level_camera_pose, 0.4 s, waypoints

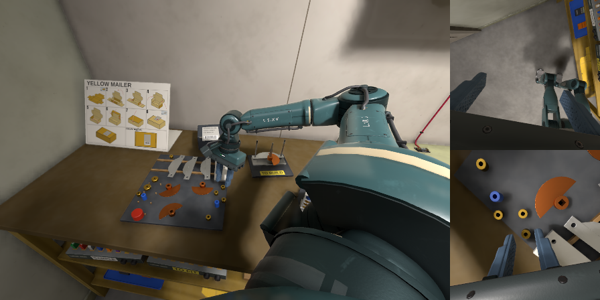R -6 446 421, -13 98 -16, -78 0 63, 29. L -559 138 -150, 0 100 0, 67 0 74, 110. Base. Head -48 37. Camera 497, 0 60 80, 100 0 0
R499611355487598484422500563029 L360535212500600500567500574110 B500500500 E500500

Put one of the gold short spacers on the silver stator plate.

R499617355
